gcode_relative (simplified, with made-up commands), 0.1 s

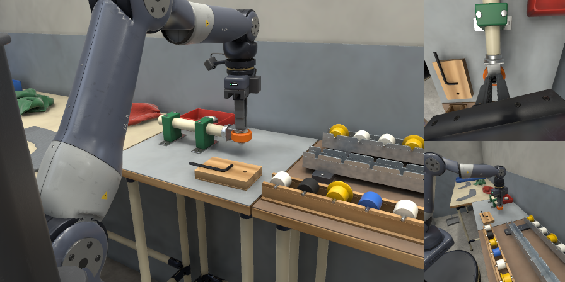R 459 -352 85, -1 1 -100, 88 -48 -1, 12. Base. Camera -385 -153 384, 92 -14 -37, -16 -99 -5

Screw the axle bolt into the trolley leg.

G91 G1 X0.0 Y0.1 Z0.0 A-0.4 B0.0 C-12.6 S0.0
